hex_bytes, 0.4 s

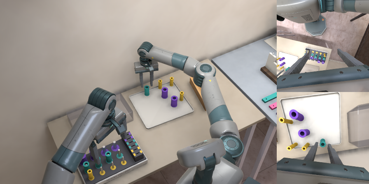R -10 1458 1399, 0 100 0, -99 0 -16, 43. L -143 1062 705, 0 100 0, -65 0 -76, 128. Base. Camera 1550, -3 74 68, 100 4 0

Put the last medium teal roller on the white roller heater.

809806946800800800A92800800800800800800000800800800
